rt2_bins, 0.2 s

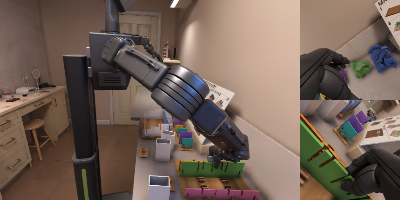R 453 -345 71, 19 5 -98, 18 98 8, 3, tips 13 31 105, 20 46 105, 5 46 106, -9 34 55, -18 32 50. L 387 416 417, 0 0 -100, -100 0 0, 81, tips 13 10 103, 18 -89 104, 3 -89 105, -11 -90 102, -24 -88 86. Base. Camera 56 -761 497, 23 93 -30, 97 -23 4

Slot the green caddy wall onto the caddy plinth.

0 128 128 128 128 128 128 255 129 136 126 127 128 127 128 124 127 128 128 128 128 128 128 128 128 128 128 128 128 0 128 128 128 128 128 128 128 128 128 128 128 128 128 128 128 128 128 128
